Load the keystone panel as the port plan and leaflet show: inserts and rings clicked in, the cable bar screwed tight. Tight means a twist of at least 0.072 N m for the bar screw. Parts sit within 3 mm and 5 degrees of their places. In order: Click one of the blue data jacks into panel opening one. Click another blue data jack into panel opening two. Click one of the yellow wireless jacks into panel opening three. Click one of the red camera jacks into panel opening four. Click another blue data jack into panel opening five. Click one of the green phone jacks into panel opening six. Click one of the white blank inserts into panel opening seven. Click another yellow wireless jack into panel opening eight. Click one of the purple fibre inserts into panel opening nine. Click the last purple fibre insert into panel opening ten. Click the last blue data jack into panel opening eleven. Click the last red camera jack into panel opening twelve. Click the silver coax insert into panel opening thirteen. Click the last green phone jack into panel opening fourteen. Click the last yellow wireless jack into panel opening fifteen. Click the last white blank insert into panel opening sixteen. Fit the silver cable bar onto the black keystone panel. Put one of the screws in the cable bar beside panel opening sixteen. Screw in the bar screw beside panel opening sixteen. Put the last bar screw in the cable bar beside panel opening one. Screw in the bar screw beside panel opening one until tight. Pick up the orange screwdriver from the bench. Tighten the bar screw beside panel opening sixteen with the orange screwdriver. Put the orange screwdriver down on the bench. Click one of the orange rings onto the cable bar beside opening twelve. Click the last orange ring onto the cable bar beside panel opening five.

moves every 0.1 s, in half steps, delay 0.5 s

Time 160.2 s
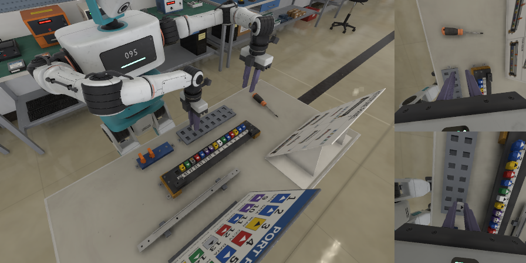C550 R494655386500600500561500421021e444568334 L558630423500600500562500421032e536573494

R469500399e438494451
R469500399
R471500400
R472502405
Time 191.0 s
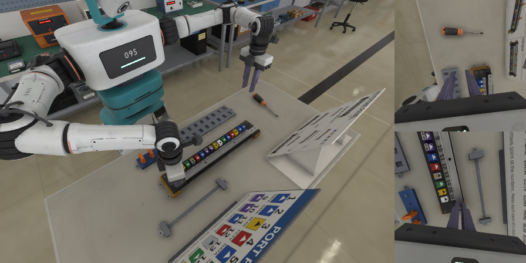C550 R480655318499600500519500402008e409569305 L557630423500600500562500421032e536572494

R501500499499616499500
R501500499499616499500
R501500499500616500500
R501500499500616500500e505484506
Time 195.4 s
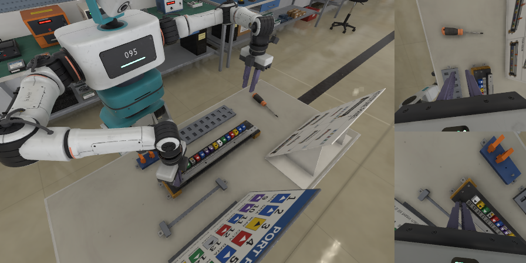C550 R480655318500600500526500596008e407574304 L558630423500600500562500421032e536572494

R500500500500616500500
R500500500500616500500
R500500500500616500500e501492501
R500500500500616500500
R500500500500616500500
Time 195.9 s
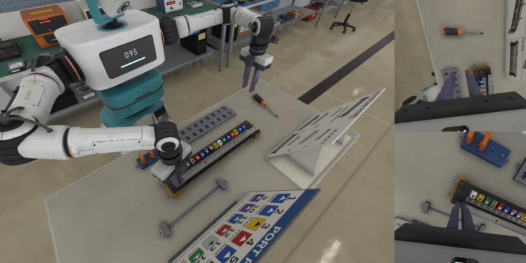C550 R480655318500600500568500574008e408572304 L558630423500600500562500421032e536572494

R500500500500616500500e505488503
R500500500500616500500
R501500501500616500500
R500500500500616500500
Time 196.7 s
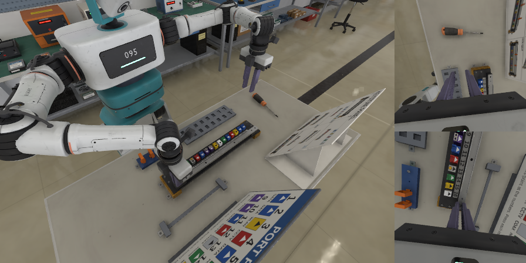C550 R480655318500600500559500419008e408569305 L558630423500600500562500421032e536572494

R501500499500616500500
R501500499500616500500
R501500499500616500500
R500500500500616500500e504484504
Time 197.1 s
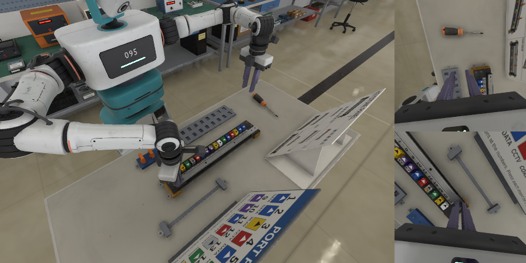C550 R480655318500600500486500401008e409568306 L558630423500600500562500421032e536572494

R500500500500616500500
R500500500499616501500
R500500500499616501500
R500500500500606500510
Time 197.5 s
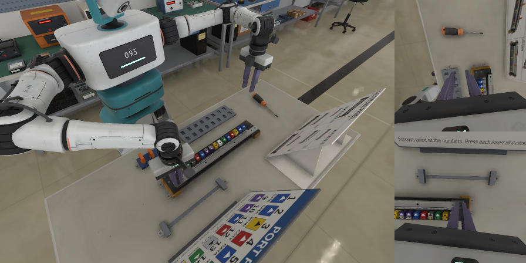C550 R480655318500600501415500448008e409566306 L557630423500600500562500421032e536572494

R500500500500566500506
R500500500500524500500
hold
R500500500500492500500
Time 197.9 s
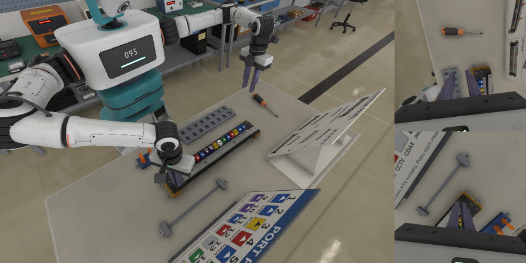C550 R480655318500600500406500533008e410563307 L558630423500600500562500421032e536572494

R500500500500450500500
R500500500500406500500
R499500499500388500500e497508497
R500500500500384500500
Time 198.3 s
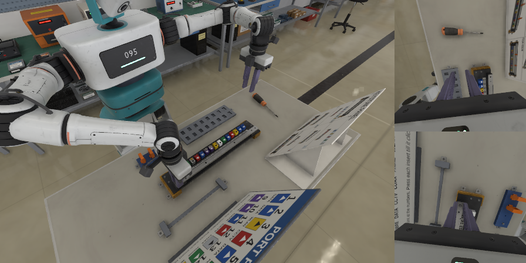C550 R480655318500600500435500576018e410561308 L558630423500600500562500421032e536572494

R500500500500384500500
R500500500500384500500
R501500499500384500500
R500500500500384500500
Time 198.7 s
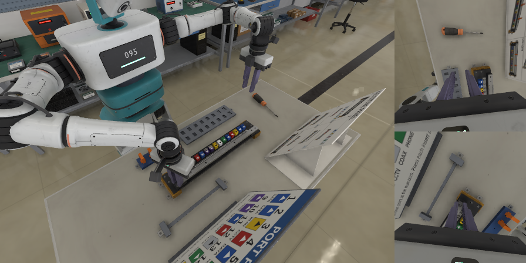C550 R480655318500600500407500537014e410563307 L558630423500600500562500421032e536572494

R500500500500384500500e499506499
R500500500499384499500
R500500500500384500500
R499500501500384500500
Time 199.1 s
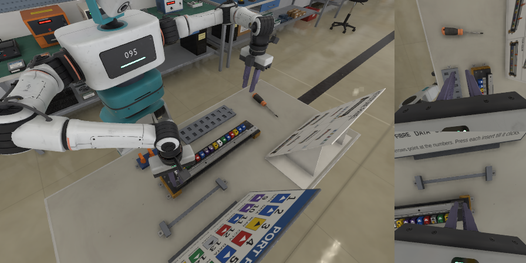C550 R480655318500600500408500462014e409565306 L558630423500600500562500421032e536572494

R500500500500384500500
R500500500500384500500e496504498
R500500500500384500500
R500500500500384500500
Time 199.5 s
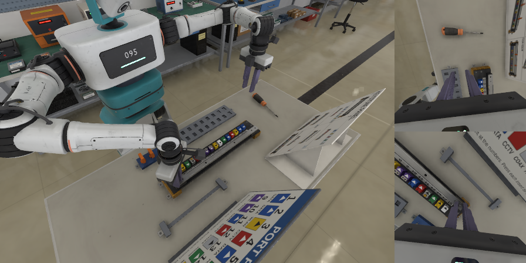C550 R480655318500600500471500404014e409567306 L558630423500600500562500421032e536572494

R500502500500384500500
R500500500500386500500
R501500501500386500500e500500500
R500500500500384500500
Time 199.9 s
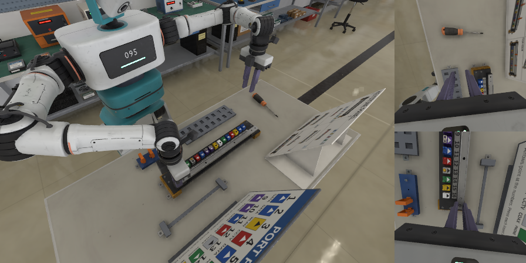C550 R480655318500600500565500424014e408569305 L558630423500600500562500421032e536572494

R500500500500384500500
R500500500499384501500
R500500500499384501500
R500500500500392500486
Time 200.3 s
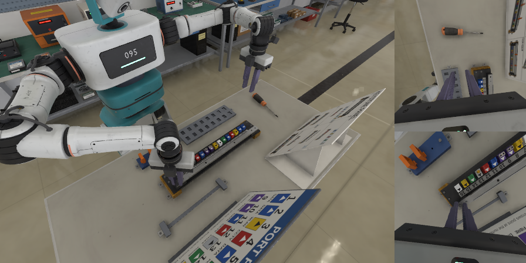C550 R480655318500600500600500501014e408572305 L558630423500600500562500421032e536572494

R500500500500434500500
R500500500500476500500
hold
hold
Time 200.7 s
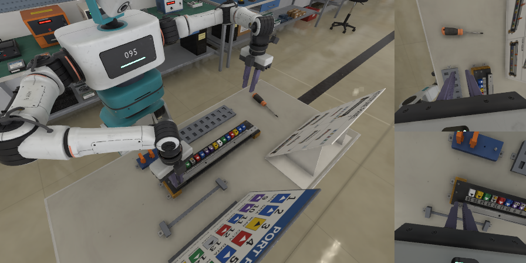C550 R480655318500600500563500578014e408573304 L558630423500600500562500421032e536572494

hold
R500500500500510500500
R500500500500550500500e501490501
R500500500500592500500
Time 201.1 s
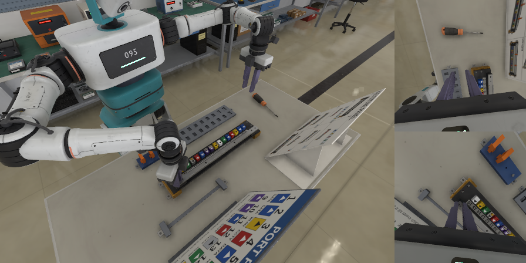C550 R480655318500600500526500597014e407574304 L558630423500600500562500421032e536572494

R500500500500610500500
R500500500500614500500
R500500500500616500500
R500500500500616500500e501490501
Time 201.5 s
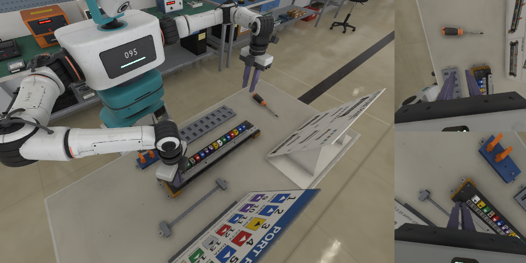C550 R480655318500600500534500594008e407574304 L558630423500600500562500421032e536572494

R500500500501616499500
R500500500501616499500
R501500501500616500500
R501500501500614500500e503488503
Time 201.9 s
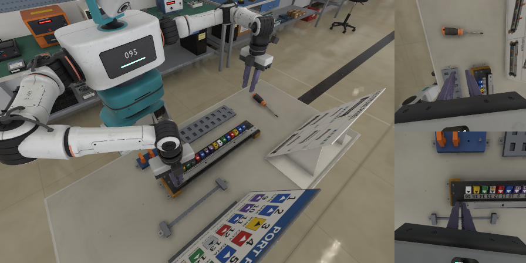C550 R480655318500600500592500538008e408572305 L558630423500600500562500421032e536572494

R501500501500614500500
R501500501500616500500
R500500500500616500500
R500500500500616500500
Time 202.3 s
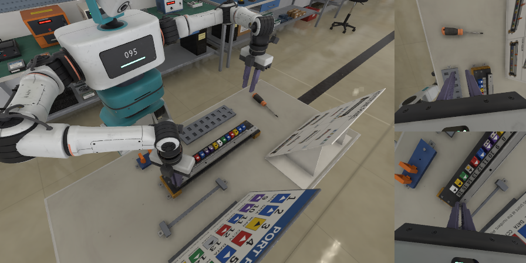C550 R480655318500600500593500463008e408571305 L558630423500600500562500421032e536572494

R501500499500616500500e503486503
R501500499500614500500
R501500499499614499500
R501500499499612499500
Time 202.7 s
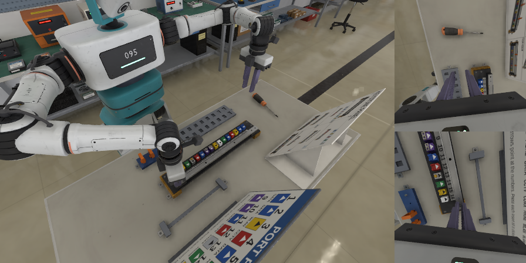C550 R480655318500600500531500405008e409569305 L558630423500600500562500421032e536572494

R501500499500608500500
R501500499500604500500
R501500499500600500500e505484506
R501500499500596500500
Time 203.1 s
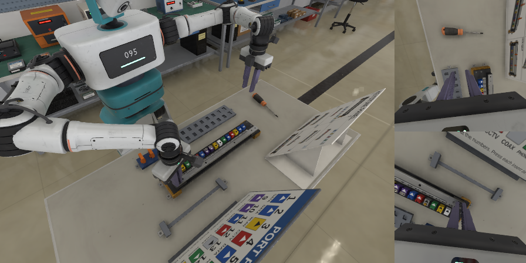C550 R480655318500600501438500422008e409567306 L558630423500600500562500421032e536572494

R500500500500590500500
R500500500500586500500
R501500501500580500500
R500500500500570500510
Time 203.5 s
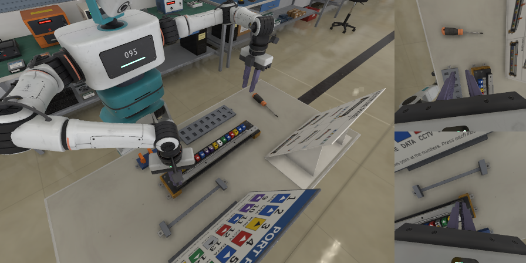C550 R480655318500600500402501482008e409565306 L557630423500600500562500421032e536572494

R500500500500544500506
hold
hold
R500500500
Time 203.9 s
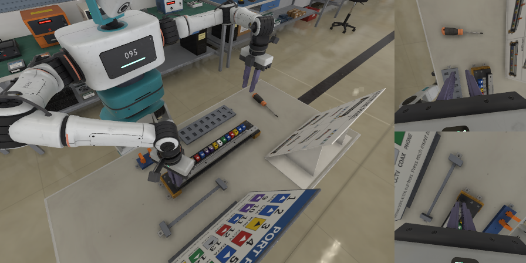C550 R480655318501600500413501549008e410562307 L558630423500600500562500421032e536572494

hold
R500500500
hold
hold
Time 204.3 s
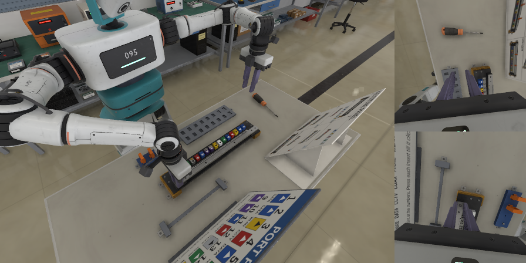C550 R480655318501600500435501576014e410561308 L558630423500600500562500421032e536572494

R500480500 L482502489500500500490
R496458498500500500526 L460506476
R478450487 L437510465
R459454475 L419514454
R438464464 L411514448
R419474454501500501500e416484484 L408516448e516488451
R410478449 L407516446e515484441
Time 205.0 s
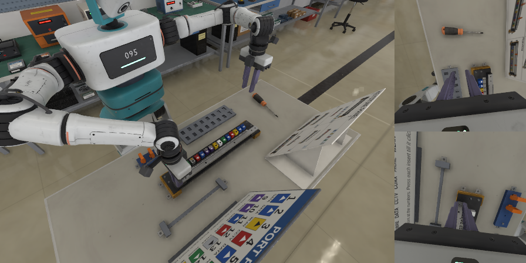C550 R480655318500600500434500576014e410561308 L557630423500600500562500422032e536572494

R408480448 L407514446
R408480448 L408514448
R410478446 L410516446
R410478446 L410516446
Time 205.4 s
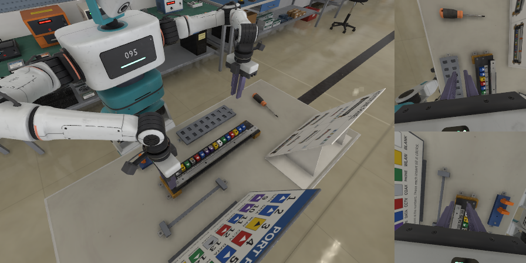C550 R472644313501600500435501576040e399556305 L540633413501600500562500421022e539572487

R408480448 L407514446e499490408
R408480448 L407514446e490490402
R411480448 L408514448e482494398
R414480448e432534517 L408516448e474498398
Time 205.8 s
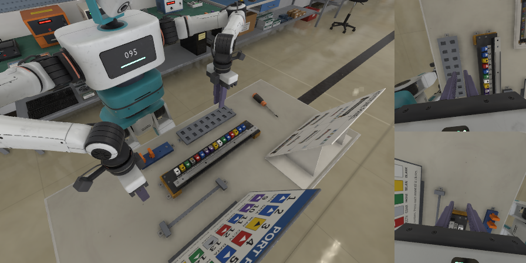C550 R454640303501600500434500576040e378555303 L522636402501600501562500421022e542569472

R417482451e445534516 L408516448
R436486463 L407516446
R459490475 L410516446
R480494486 L418524452
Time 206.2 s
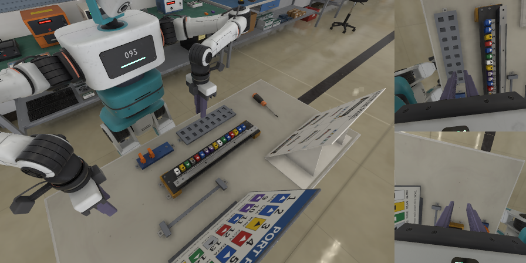C550 R432634290501600500434500575040e358559305 L499640389501600501562500421022e541567450

L429536459
L454554472
L475570484
L492564494
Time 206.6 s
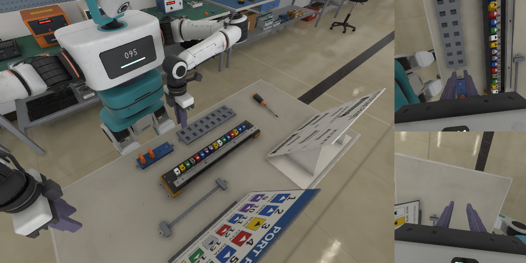C550 R416631281501600501434500576040e345566309 L481643379501600501562500421022e534567427

L499548499
L501524501
hold
L500500500
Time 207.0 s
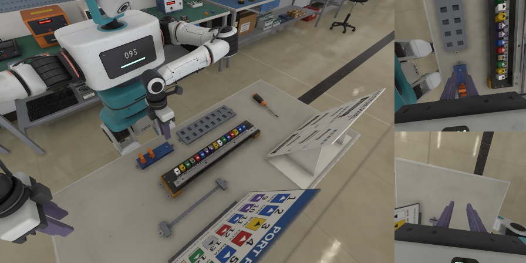C550 R412630278501600500434500575040e343567310 L464651368501600501562500421022e524572411

hold
L500504500
L500516500500502500500
L499530499
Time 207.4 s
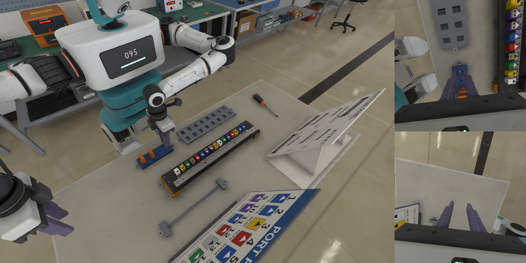C550 R412630278500600500434500575040e344567309 L462662367500600500562500421022e522578409

L499530499
L499522499500500500478
L500512500
hold
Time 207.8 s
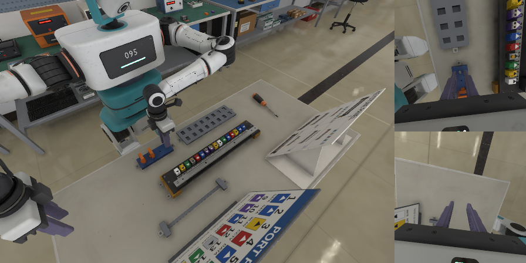C550 R412630278500600500434500576040e344567309 L462663367500600500562500421022e522578409

hold
L500498500
L500486500
L500470500
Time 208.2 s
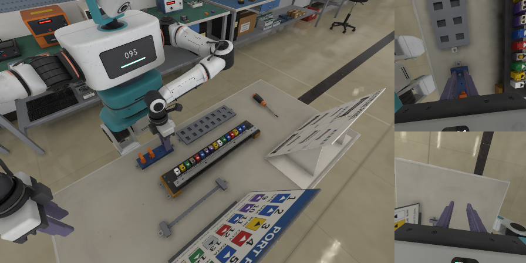C550 R412630278500600500434500576040e344567309 L462668367500600500561500421021e522581408

L500450500
L500434500
L507428502500494500500e508452512
L520436504500484500500
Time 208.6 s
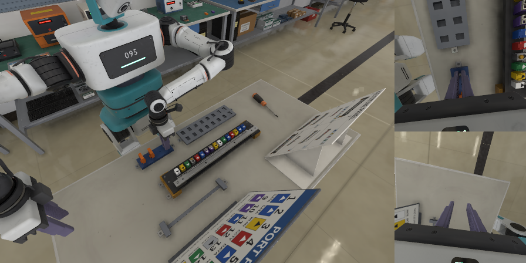C550 R412630278500600500434500576040e344567309 L462668367500600500561500421008e522582408

L545458508500464500500
L570482510500442500500
L590496514500424500500
L601500518501416499500
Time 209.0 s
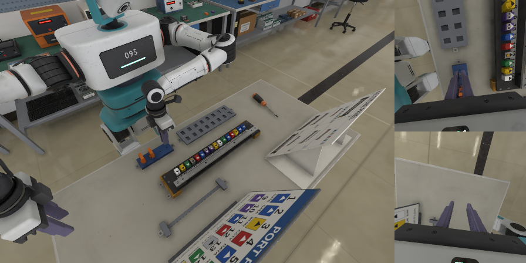C550 R412630278500600500434500576040e344567309 L462656367500600500562500421008e523576409

L607500518501412499500
L608500517500412500500
L605500516500412500500
L605500516501412499500
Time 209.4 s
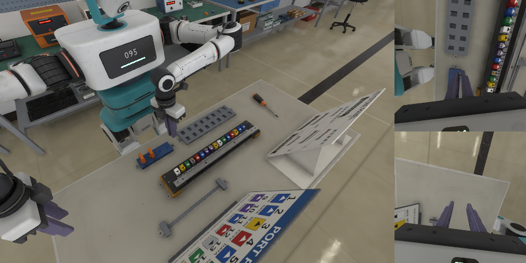C550 R412630278500600500434500576040e344566309 L474648369500600499585500447008e528569417

L605500516500412497500e515494556
L605500516500412497500e512494553
L605500516501412499500e509498543
L605502519501412499500
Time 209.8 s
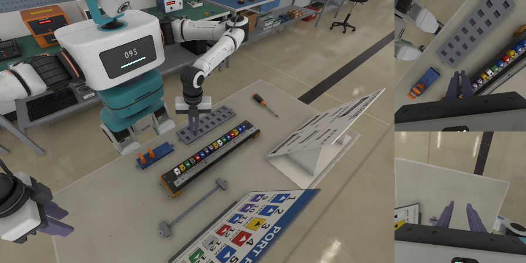C550 R412630278500600500434500576040e344566309 L497648373499600500599501511008e537570434

L605500516500412497500
L605500516500412497500
L605500516501412499500
L604500518501414499500
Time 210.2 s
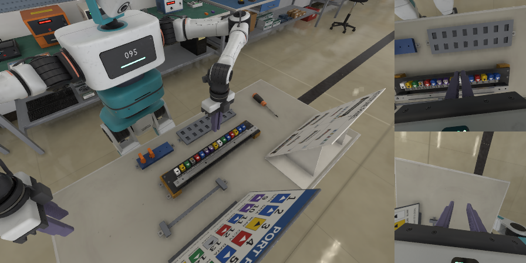C550 R412630278500600500434500576040e344567309 L518648376500600500576500565008e541570447

L591502516500424497500
L576506513500438497500
L549514507499460499500
L524520503499480499500
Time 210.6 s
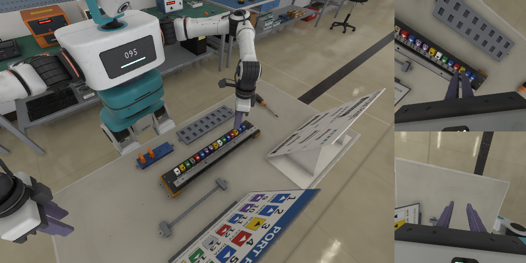C550 R412630278500600500434500576040e344566309 L544648381500600501509499600008e542570454

L508514501
hold
L499500499500500500500
hold
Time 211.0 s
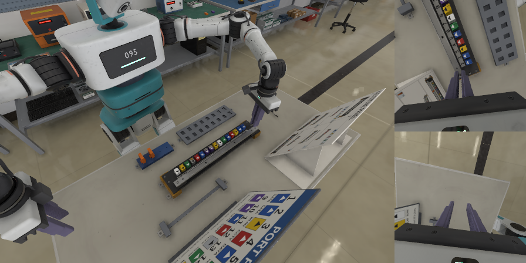C550 R412630278500600500434500576040e344566309 L561649384500600501461499592008e542572455

hold
L499506499
L497510500
L497512500
